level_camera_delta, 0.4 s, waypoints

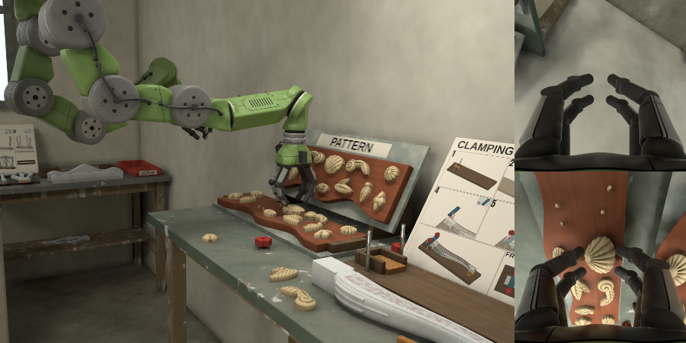R 101 300 1309, 0 100 1, 88 0 47, 44, tips 18 -30 146, 18 30 147, -18 31 147, -18 -31 146. L -182 166 1705, 45 80 40, -78 13 61, 19, tips 19 17 147, 18 -18 147, -18 -18 147, -18 17 147. Base. Camera 371, 0 17 99, 100 -2 0

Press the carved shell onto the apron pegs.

R499495503510500505477t500512500i500487499m500486499r500514499 L500500500500500500501t500501500i500500500m500500500r500500500 B500500500
